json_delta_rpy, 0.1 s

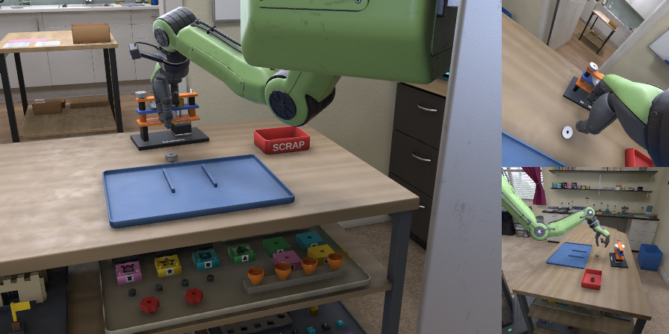R 608 -359 947, -2 1 -100, 80 -60 -2, 20, tips 14 22 125, 16 71 125, 6 43 74, -10 40 66. Base. Camera -135 445 1245, 51 -78 -36, -84 -54 -1

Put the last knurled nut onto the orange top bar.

{"arm": {"position": {"x": -7.4, "y": 2.8, "z": -10.6}, "rotation": {"roll": -0.3, "pitch": -0.3, "yaw": 0.9}}}
